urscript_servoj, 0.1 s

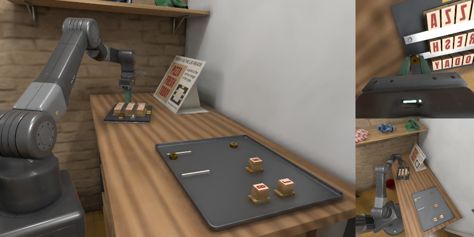R joints -53 62 36 0 82 -89, 534 529 44, 0 0 -100, -61 -79 0, 25. Torso joints 444. Base. Camera 78 -677 365, 51 80 -31, 85 -52 5
servoj([-0.9309, 1.0844, 0.6287, 0.0006, 1.4299, -1.5589])
rq_move(197)
set_torso([0.444])
set_base([0.000, 0.000, 0.0000])

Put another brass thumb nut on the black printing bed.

servoj([-0.9305, 1.0872, 0.6282, 0.0022, 1.4283, -1.0274])
rq_move(255)
set_base([0.000, 0.000, 0.0001])
